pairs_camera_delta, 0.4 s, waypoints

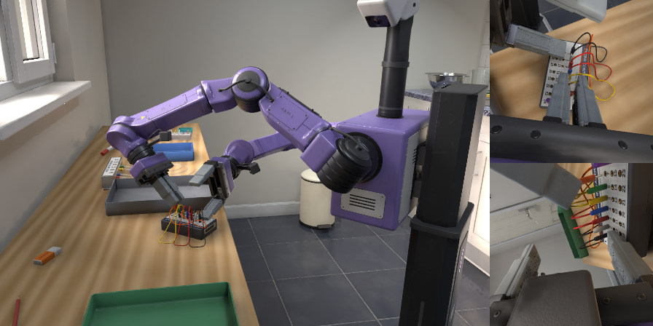R -105 87 999, -42 52 -74, 16 85 50, 90. L -172 89 1022, 62 78 -11, -47 25 -85, 11. Camera 459, 0 -96 -29

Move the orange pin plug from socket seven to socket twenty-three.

R: position x=-2 y=+16 z=+3 rotation rx=+0.9 ry=+0.3 rz=-1.7 grip=+4 | L: position x=+6 y=-4 z=+17 rotation rx=+0.1 ry=+0.1 rz=-0.3 grip=-11
